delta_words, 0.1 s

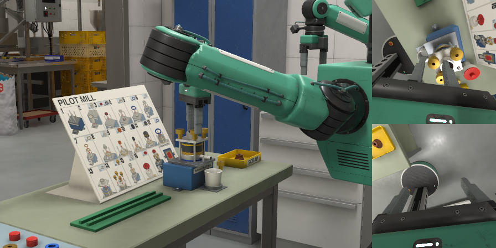R 440 136 1860, 1 100 0, 69 -1 72, 110. L 24 268 1475, 1 100 0, -41 0 91, 36. Camera 440, 0 17 99, 100 0 0

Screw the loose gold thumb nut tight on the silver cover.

R right 0 L right 0 ccw 28
